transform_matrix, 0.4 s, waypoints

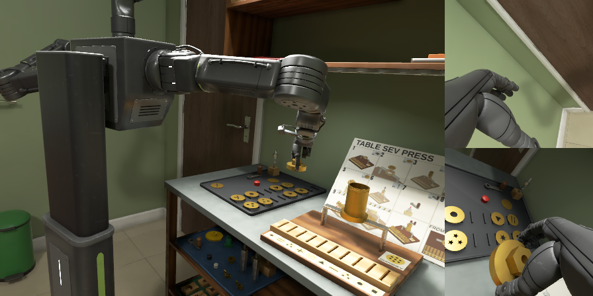R 450 -388 1020, 0 -1 -100, 88 48 0, 58, tips 13 3 105, 20 73 105, 5 73 105, -8 35 47, -18 35 43. L 294 608 1241, 31 14 -94, -85 -40 -34, 81, tips 13 10 103, 18 -89 104, 3 -90 105, -11 -90 102, -24 -88 86. Base. Camera -476 -766 1304, 78 58 -24, 61 -79 6
right matrix: -0.476 0.879 0.003 0.450 0.879 0.476 -0.013 -0.388 -0.012 -0.003 -1.000 1.020; gripper: 0.058; thumb: 0.013 0.003 0.105; index: 0.020 0.073 0.105; middle: 0.005 0.073 0.105; ring: -0.008 0.035 0.047; little: -0.018 0.035 0.043
left matrix: 0.421 -0.853 0.308 0.294 -0.907 -0.396 0.142 0.608 0.001 -0.339 -0.941 1.241; gripper: 0.081; thumb: 0.013 0.010 0.103; index: 0.018 -0.089 0.104; middle: 0.003 -0.090 0.105; ring: -0.011 -0.090 0.102; little: -0.024 -0.088 0.086
base: 0.000 0.000 0.000

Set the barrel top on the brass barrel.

right matrix: -0.553 0.833 0.009 0.401 0.833 0.553 -0.016 -0.561 -0.018 -0.001 -1.000 1.056; gripper: 0.043; thumb: 0.014 0.027 0.103; index: 0.019 0.061 0.104; middle: 0.005 0.060 0.103
left matrix: 0.421 -0.853 0.308 0.293 -0.907 -0.397 0.142 0.608 0.001 -0.339 -0.941 1.241
